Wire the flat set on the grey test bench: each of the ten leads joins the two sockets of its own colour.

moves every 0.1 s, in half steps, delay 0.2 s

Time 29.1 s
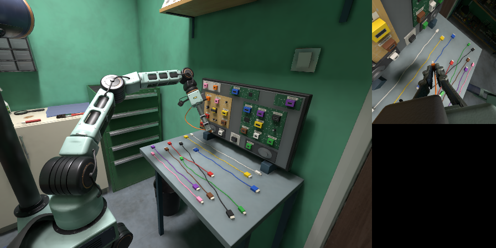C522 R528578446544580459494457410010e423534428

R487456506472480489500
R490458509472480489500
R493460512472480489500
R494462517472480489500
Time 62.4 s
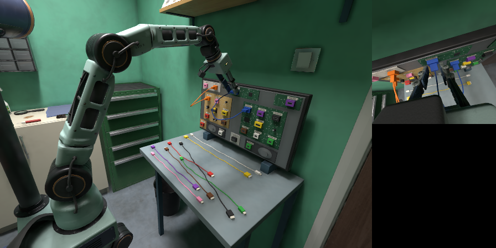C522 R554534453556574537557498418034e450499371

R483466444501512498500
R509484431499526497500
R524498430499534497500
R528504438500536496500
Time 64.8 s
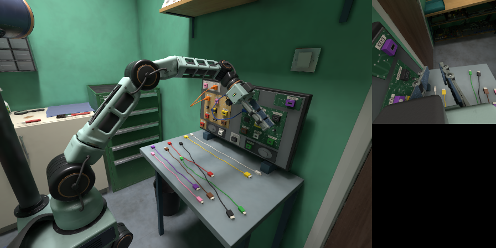C522 R576561401552562441424501435034e468519394

R481602521500504500500
R484604520
R487600518
R489590519
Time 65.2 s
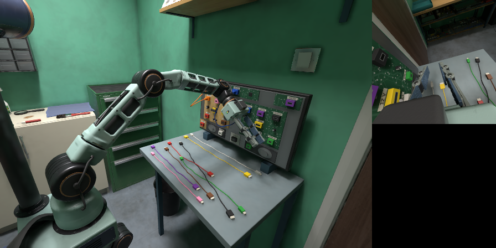C522 R571582405547561437419501441034e468524400

R491570514
R492552510e510516508
R496526505
R499506502
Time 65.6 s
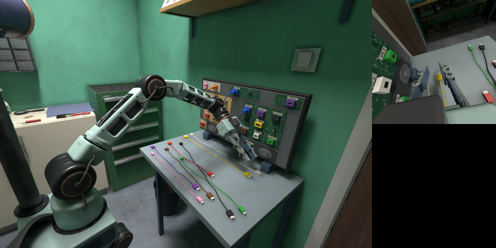C522 R569600408547561437419501441034e470528404

hold
R500500500
hold
hold
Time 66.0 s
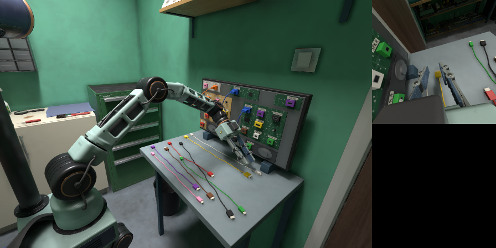C522 R569602409547562437420501441034e470529404

hold
R499520497
R498540495
R500550496499500502500
R499548497
R501540498
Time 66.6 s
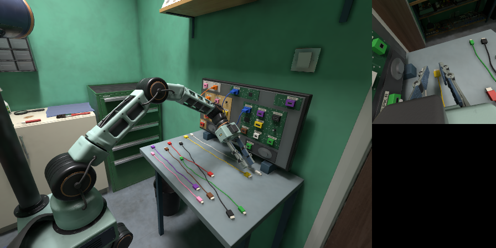C522 R569607408547562437420501441034e471531405

R500530500
R500516500
hold
hold
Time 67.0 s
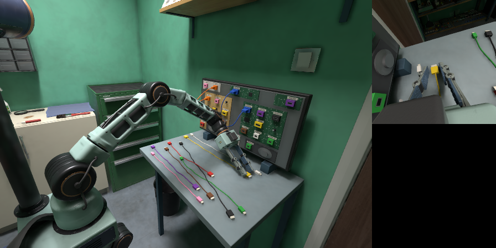C522 R569615408547562437420500441034e472534406

R500500500500500500466
hold
hold
hold
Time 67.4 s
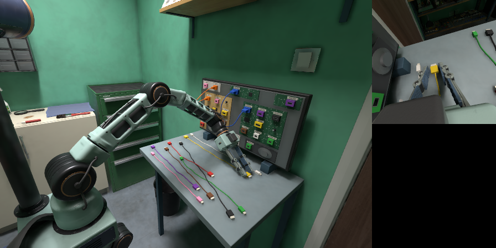C522 R569615408547562437420501441023e472533406

hold
hold
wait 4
R486480520
R470460540
